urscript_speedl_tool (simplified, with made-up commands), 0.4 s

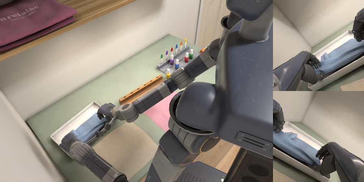R -246 863 675, -32 94 15, -71 -34 62, 21, tips 15 29 124, 21 65 125, 4 65 125, -12 65 122, -28 67 109. L -370 863 531, -20 94 29, 71 34 -61, 21, tips 15 -29 125, 21 -65 125, 4 -65 125, -12 -65 122, -28 -68 109. Base. Camera 895, -6 70 71, 100 8 0

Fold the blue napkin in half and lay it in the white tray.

right: speedl(in_tool([0.003, 0.010, -0.036, 0.07, 0.00, 0.01]), a=5)
right: rq_move(200)
right: set_thumb([0.000, 0.003, 0.003])
right: set_index([0.000, 0.000, 0.000])
right: set_middle([0.000, 0.000, 0.000])
right: set_ring([0.000, 0.000, 0.000])
right: set_little([0.000, 0.000, 0.000])
left: speedl(in_tool([0.004, -0.012, -0.038, -0.07, 0.00, -0.01]), a=5)
left: rq_move(200)
left: set_thumb([0.000, 0.000, 0.000])
left: set_index([0.000, 0.000, 0.000])
left: set_middle([0.000, 0.000, 0.000])
left: set_ring([0.000, 0.000, 0.000])
left: set_little([0.000, 0.000, 0.000])
set_base([0.000, 0.000, 0.000])
